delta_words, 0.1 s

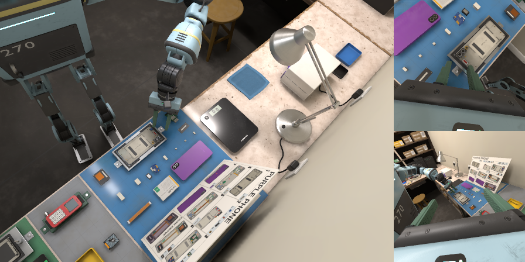R -478 631 222, 94 27 21, 21 2 -98, 110. L -20 977 432, -13 82 -56, -97 0 22, 38. Base. Camera 1027, 11 91 39, 99 -12 0

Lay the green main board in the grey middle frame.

R right 0 L right 5 down 1 away 17 tipaway 1 ccw 14 B500500500
